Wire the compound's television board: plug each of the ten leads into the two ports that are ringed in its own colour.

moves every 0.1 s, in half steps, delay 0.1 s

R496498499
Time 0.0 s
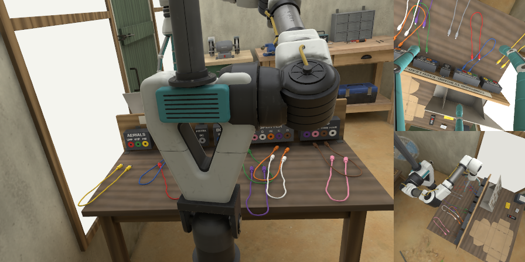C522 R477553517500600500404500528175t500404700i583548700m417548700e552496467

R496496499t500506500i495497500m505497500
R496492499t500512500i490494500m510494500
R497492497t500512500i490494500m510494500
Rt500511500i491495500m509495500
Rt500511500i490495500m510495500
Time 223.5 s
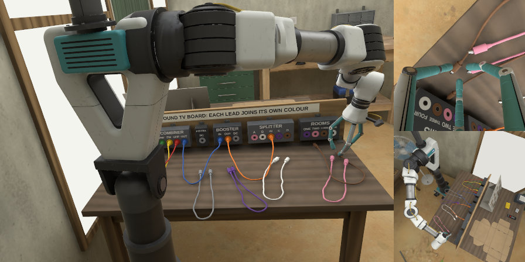C522 R624643505483597520403487479032t500478700i519511699m480511700e586530424

hold
hold
R493482489500502500500t500503500i498499500m503498500
R491468484502506501500t500505500i496497500m505497500
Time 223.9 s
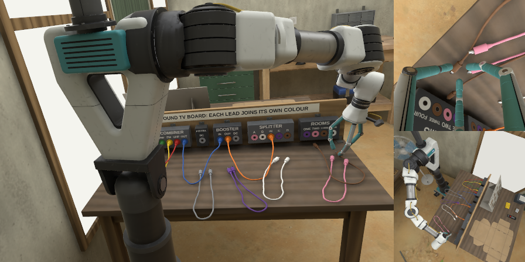C522 R624643505482596520403487478032t500478700i519511699m480511700e586530424

R485464490508516503500t500505500
R478470502513526505500t500505500i496498500m505497500
R470480517517536506500t500502499i497499499m503498499
R469484527519540507500t500506498i492496497m508495497
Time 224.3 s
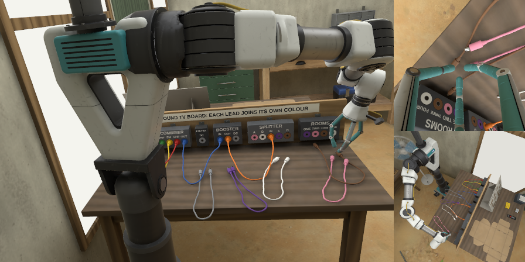C522 R622638505483595525402486486019t500484700i515508699m486508700e590526416

R467488531521542508500t500501500i499499500m502499500e512488468
R467488532521544508500t500504499i496497499m505497499e509488469
R467488532523544508500t500498501i502501502m496502502
R466488534523544508500m497502501
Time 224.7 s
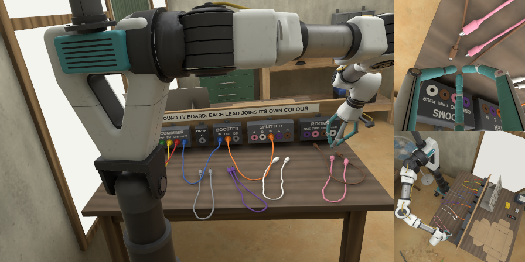C522 R618637511487592538402483507009t500488698i510506698m491505698e592524410

R465488532523544508500
R467488532521542508500
R467488531519538507500
R469490525516532508500
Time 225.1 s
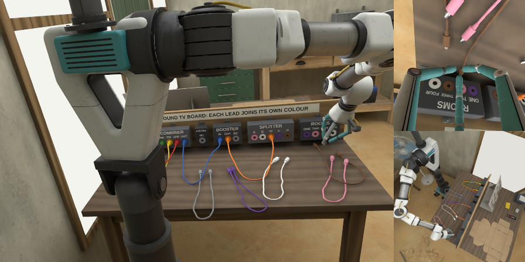C522 R614635517494586550406477527015t500486699i512507700m488507700e593522406

R474492518512526507500
R481494512511518504500
R485496507e499500502
R489498502504506501500
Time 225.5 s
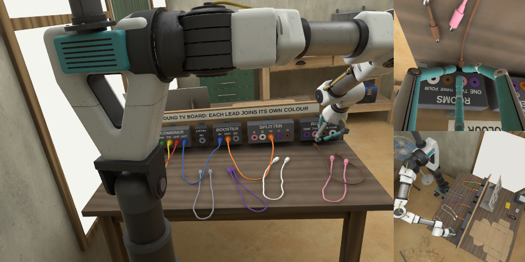C522 R612634521498583556411473538015t500486699i512507700m488507700e593523405

R491496501
hold
hold
hold
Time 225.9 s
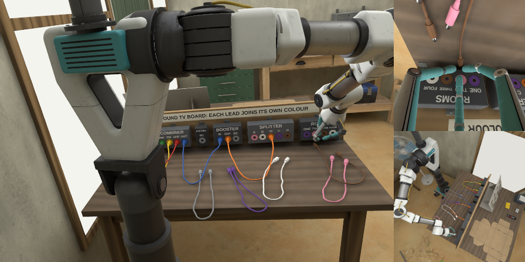C522 R611634521499582557412471539015t500486699i512507700m488507700e593522405

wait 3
R492494499
hold
hold
R492496497
hold
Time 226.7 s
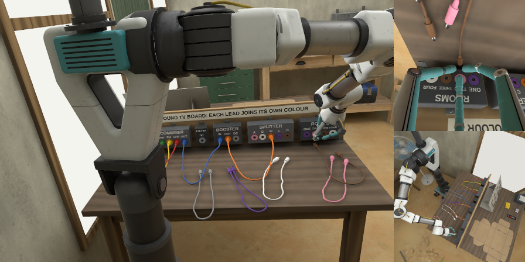C522 R611634522499582557412472539015t500486699i512507700m488507700e593522405

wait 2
R494514498
R495532496
R497552497
R497564497
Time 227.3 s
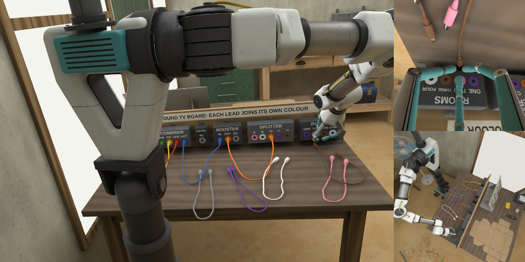C522 R610636522499582557412471539015t500486699i512507700m488507700e593523406

R497558497
R495548496t500502500i497499500m502499500
R495528496t500504500i496498500m504497500
R493514495i496497500m504497500
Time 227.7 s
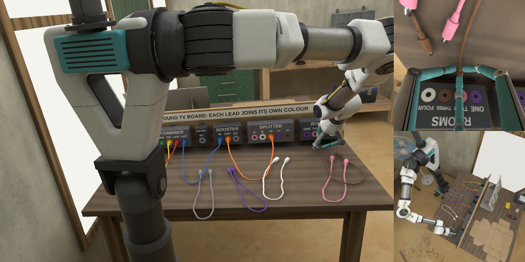C522 R611645522498582557412471539014t500486699i511507700m488507700e591527410

R495504496t500504500i496497500m504497500
R493504495t500504500i495497500m505498500
R494504493t500504501i494497500
R493502489t500504500i494497499m506498499
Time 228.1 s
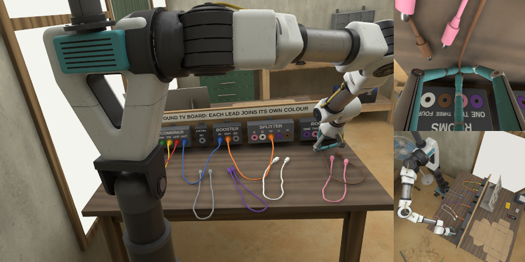C522 R611647521499582558412471539005t500492699i508504701m490504700e591529411

R493502472t500506500i493496499
R494500453t500507499i492495498m506497499e510504457
R496498443t500507499m505498500
R495498445t500498499i501498498m500500501
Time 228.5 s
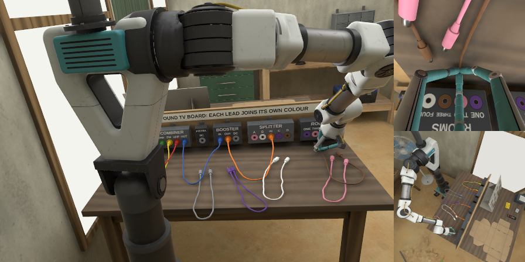C522 R611647518499582558412471539000t500495701i505505701m494503700e592529406

R495498462t500492498i506501497m495503499
R493498478t500484498i512504497m488506499
R493496491t500479499i518507498m485508500
R494494493500498500500t500481500i513506500m490506501
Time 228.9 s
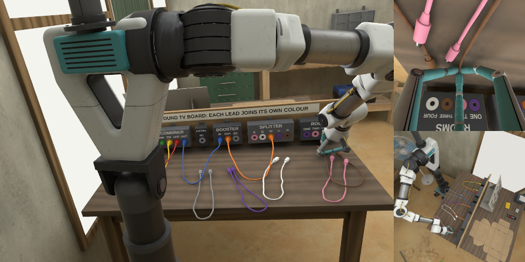C522 R611647513499582557412471539010t500488698i510506699m490506699e593529402

R498494495497494497500t500486500i509505500m496503500
R498492499492486497500t500492501m501500499
R499486504488476493500t500503501i495497500m507496498e497492526
R495480509483466494500t500510500i488493498m512493496
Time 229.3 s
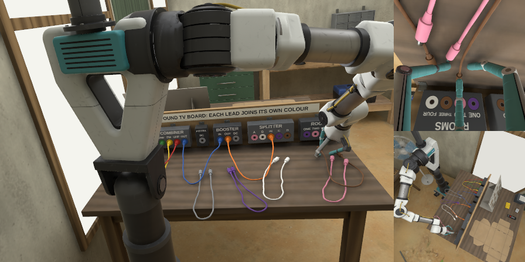C522 R612646512498582557411473537038t500472697i522513698m481511699e593527402

R491474514479458492500t500513498i486492497m513492496
R489472517477454492500t500509498i490494497m508495497
R492478523477452492500t500496502i507504503m489506503
R492484527477450492500m486508504
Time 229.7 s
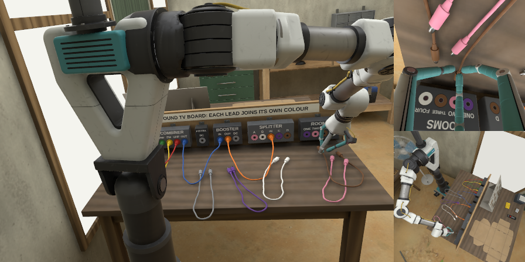C522 R611644514490589546404480518008t500485696i509505695m494503695e592527410

R491490529477450492500
R491492529477452492500i503502501
R492492527477456492500
R494492523481462493500
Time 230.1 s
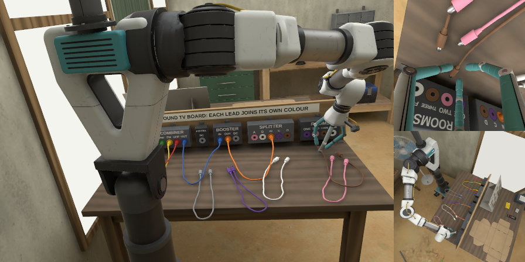C522 R610643517485593533401485498031t500478699i519511699m481511699e588529419

R494494517485470494500
R494494511489478496500
hold
R495494502
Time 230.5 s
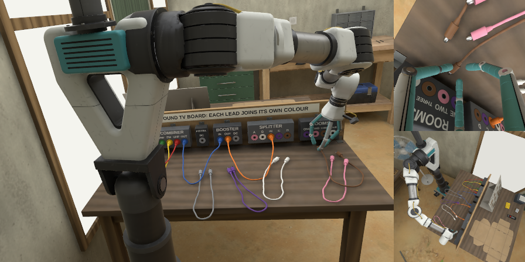C522 R610643520482596521403486480031t500478699i519511699m481511699e582532432

hold
hold
hold
hold
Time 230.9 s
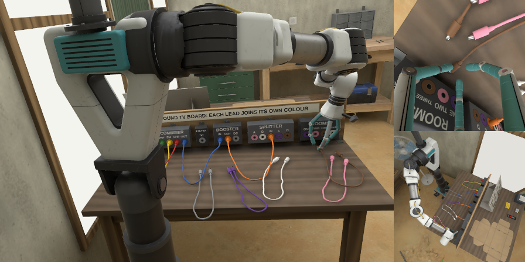C522 R610643520482596520403487479031t500478699i519511699m481511699e581532432

hold
R497496497
R500496496
hold
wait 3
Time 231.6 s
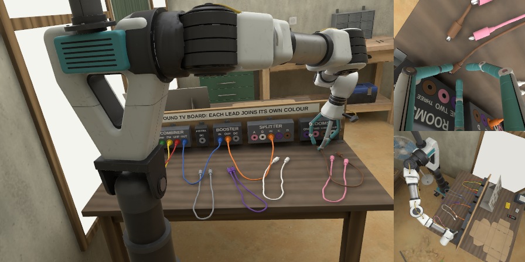C522 R610643520482596520403487479031t500478699i519511699m481511699e581532432

R496502499501506498500
R498508499501510498500e492506510
R498518499499510497500e486514516
R498522499501508498500t500502500i498499500m501499500e485518522
R496520499t500504500i496498500m503498500
